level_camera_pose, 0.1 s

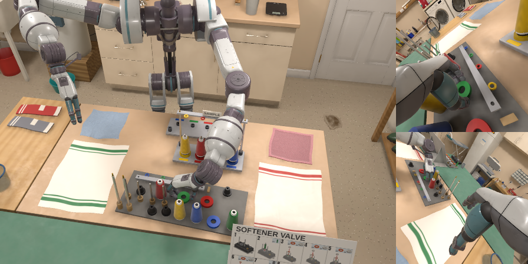R -527 1035 1209, 0 100 0, 38 0 -93, 119, tips 21 -14 152, 30 130 154, 6 130 155. L -49 1339 978, 0 100 0, 97 0 -23, 50, tips 22 -22 153, 34 -92 154, 9 -93 154. Base. Camera 1372, 1 69 72, 100 -1 0
R368759552500600500538500407119t500500500i500500500m500500500 L488835495500600500597500477050t500500500i500500500m500500500 B500500500

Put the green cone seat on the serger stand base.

L487827497500600500597500477036t500490499i499506499m500506499
